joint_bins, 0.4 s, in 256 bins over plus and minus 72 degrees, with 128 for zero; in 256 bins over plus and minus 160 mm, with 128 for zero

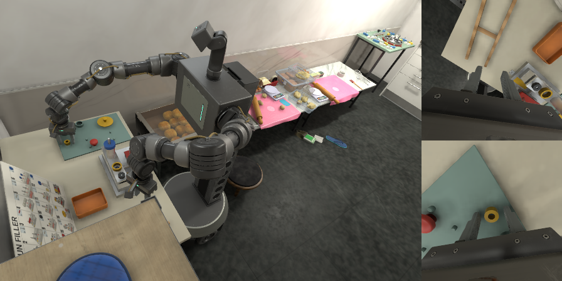R joints 87 17 -125 41 -62 24 51, 670 -327 23, 0 0 -100, 94 -33 0, 50. L joints 122 31 -127 115 -62 17 -166, 487 253 202, 0 0 -100, 43 -90 0, 41. Torso joints 735. Base. Camera 684 779 1118, -48 -52 -71, -83 53 17

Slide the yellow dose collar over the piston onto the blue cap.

128 128 128 128 128 128 128 2 128 128 128 128 128 128 128 94 128 128 128 128
